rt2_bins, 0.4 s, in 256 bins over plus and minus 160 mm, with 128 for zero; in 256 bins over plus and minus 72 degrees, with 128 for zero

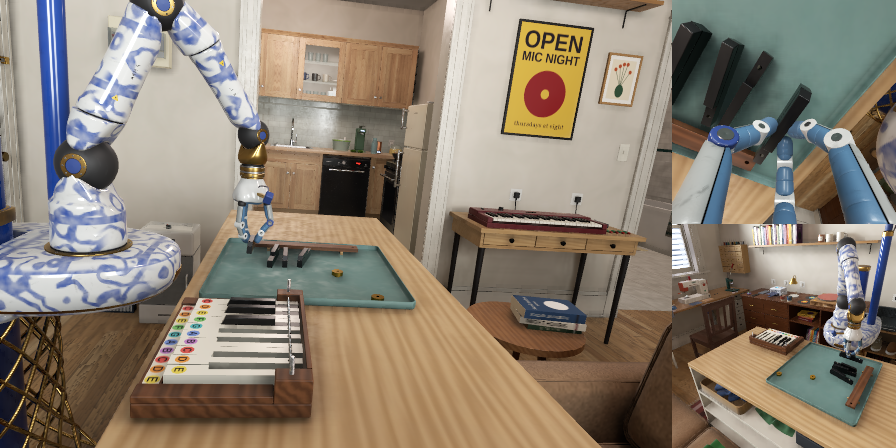R 377 145 922, 1 0 -100, -100 4 -1, 11, tips 0 -16 147, 9 7 146, -11 8 146. Base. Camera 431 -933 1209, 14 97 -22, 99 -13 8

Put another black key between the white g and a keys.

0 128 128 136 128 128 128 255 128 128 128 127 128 129 129 128 128 128 128 128
